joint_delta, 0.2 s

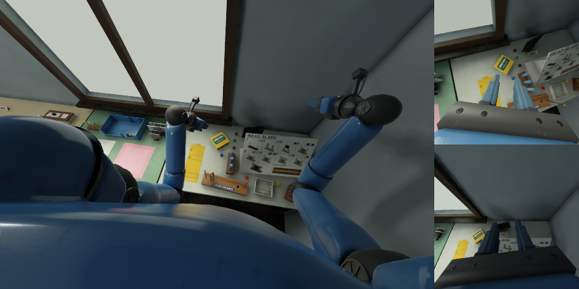R joints 10 30 129 23 -109 169, 602 -219 579, 75 25 -61, 32 -95 0, 34. L joints 8 5 132 16 -104 161, 508 220 393, 54 -19 -82, -33 -94 0, 32. Torso joints 845. Base. Camera 92 20 974, 48 14 -86, 29 -96 0

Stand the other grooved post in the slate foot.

R502499503503498501500 L499499504499498501500 B523504441
